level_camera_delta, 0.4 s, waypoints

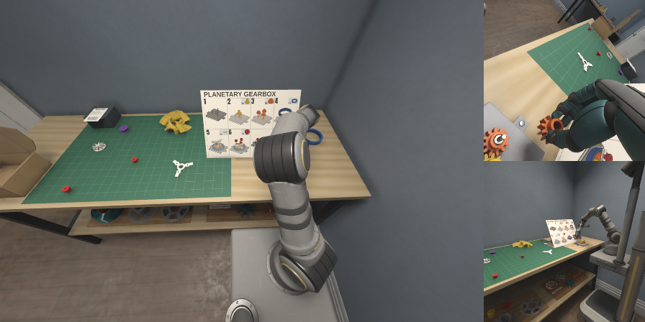R 111 521 425, 0 100 0, -100 0 -5, 13, tips 12 25 105, 20 50 106, 5 50 105. Base. Camera 616, 0 79 61, 100 0 0

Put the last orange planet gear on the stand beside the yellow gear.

R558513512500499500487t501507498i499496498m500498499 B500500500
